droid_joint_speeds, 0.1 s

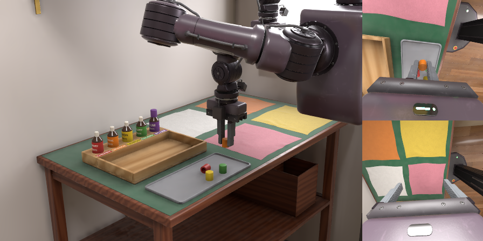R joints 150 41 -132 117 -74 38 -116, 419 -212 262, 0 0 -100, -100 -1 0, 110. L joints 108 38 -113 131 -72 3 91, 338 124 82, 0 0 -100, -100 -1 0, 21. Torso joints 683. Base. Camera -446 1172 598, 64 -70 -33, -74 -67 -3

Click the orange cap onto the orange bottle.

[0.01, 0.01, 0.00, 0.01, 0.00, 0.00, 0.00, 0.00, 0.11, 0.23, -0.04, -0.46, -0.10, 0.21, -0.67, 0.89, 0.000, 0.000, 0.000, 0.00]
